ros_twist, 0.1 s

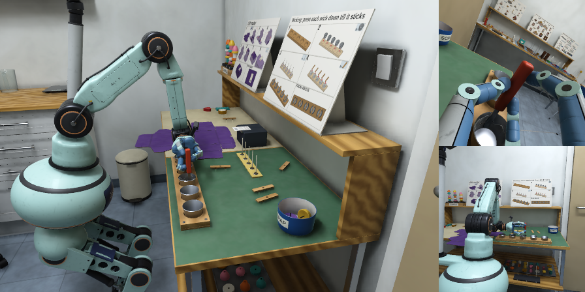R 330 -206 112, 0 -100 3, -100 0 -1, 28, tips 0 -10 146, 23 16 148, -23 15 148. Base. Camera 250 -1064 503, 19 91 -38, 98 -21 -1

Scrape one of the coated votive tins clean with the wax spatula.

twist: {linear: {x: 0.030, y: 0.086, z: -0.001}, angular: {x: 0.00, y: 0.00, z: 0.00}}
gripper: {position: 0.013}
thumb: {thumb_x: 0.000, thumb_y: 0.000, thumb_z: 0.000}
index: {index_x: 0.000, index_y: 0.000, index_z: 0.000}
middle: {middle_x: 0.000, middle_y: 0.000, middle_z: 0.000}
cmd_vel: {linear: {x: 0.000, y: 0.000}, angular: {z: 0.00}}
